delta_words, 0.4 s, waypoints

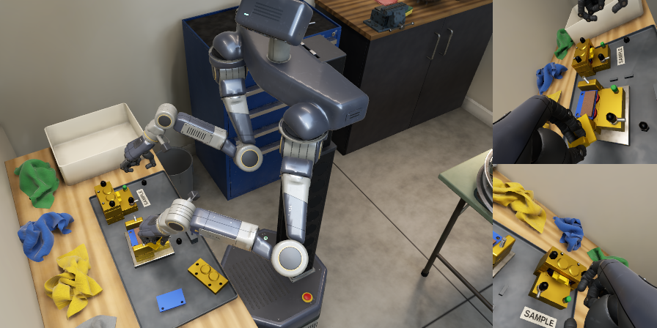R -368 1112 1083, -5 100 4, -94 -3 -34, 25, tips 16 19 107, 16 75 108, 6 43 74, -10 40 66, -21 39 60. L -263 1126 800, 0 100 0, 88 0 -48, 7, tips 15 -36 124, 24 -57 126, 6 -58 125, -10 -42 56, -22 -42 51. Base. Camera 1272, 0 71 71, 100 0 0

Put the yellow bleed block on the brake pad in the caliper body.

R right 0 open 1i500500500m500500500l500500500 L left 27 up 2 away 44 ccw 26 close 7t502489496i498506498m500505498r500500500l500500500 B500500500
